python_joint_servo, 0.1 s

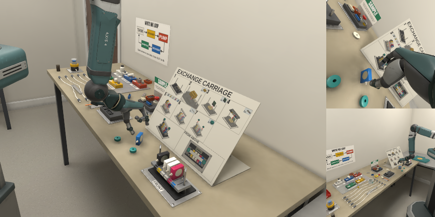R joints 53 66 124 -61 -16, 342 -371 70, 3 -32 -95, 74 -63 23, 36, tips 15 11 125, 15 82 126, 6 43 74. Torso joints 836. Base. Camera -479 -528 541, 90 8 -42, 12 -99 7
arm.servo_j([0.933, 1.144, 2.157, -1.068, -0.278])
arm.gripper.move(0.036)
arm.move_thumb(0.015, 0.011, 0.125)
arm.move_index(0.015, 0.082, 0.126)
arm.move_middle(0.006, 0.043, 0.074)
torso.move(0.836)
base.move(0.000, 0.000, 0.000)

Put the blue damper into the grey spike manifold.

arm.servo_j([0.904, 1.140, 2.148, -1.026, -0.609])
arm.move_index(0.015, 0.082, 0.125)
